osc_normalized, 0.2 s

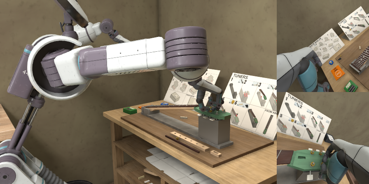R 718 -212 169, 6 -1 -100, 95 -29 6, 0, tips 25 44 133, 28 72 136, 8 55 79. L 561 517 352, 1 0 -100, -100 0 -1, 42, tips 22 -16 147, 21 -101 148, 9 -55 93. Base. Camera -19 -1274 566, 33 92 -23, 94 -35 -4

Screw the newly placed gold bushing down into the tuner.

[-0.008, 0.002, 0.000, -0.003, -0.009, -0.589, 1.00, 0.000, 0.000, 0.000, 0.000, 0.000, 0.000, 0.000, 0.000, 0.000, 0.000, 0.000, 0.000, 0.000, 0.000, 0.000, 0.30, 0.000, 0.000, 0.000, 0.000, 0.000, 0.000, 0.000, 0.000, 0.000, 0.000, 0.000, 0.000]
